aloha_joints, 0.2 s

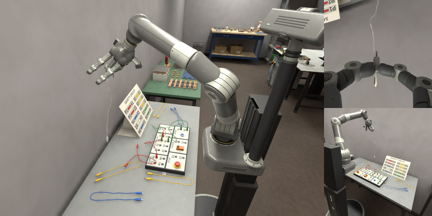R joints -72 42 -111 82 -108 -86 109, 656 11 1501, 57 -21 -79, 39 92 3, 4, tips 0 -17 159, 30 126 156, 0 10 161, -30 126 156. Torso joints 875. Base. Camera 303 886 1844, 10 -85 -51, -99 -13 2
[-1.259, 0.725, -1.943, 1.437, -1.892, -1.507, 1.911, 0.02, 0.000, -0.017, 0.159, 0.030, 0.126, 0.156, 0.000, 0.010, 0.161, -0.030, 0.126, 0.156, 0.875, 0.000, 0.000, 0.000]

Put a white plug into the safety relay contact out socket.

[-1.254, 0.743, -1.916, 1.516, -1.854, -1.377, 1.741, 0.00, 0.000, -0.004, 0.151, 0.030, 0.126, 0.156, 0.000, -0.010, 0.148, -0.030, 0.126, 0.156, 0.875, 0.000, 0.000, 0.000]
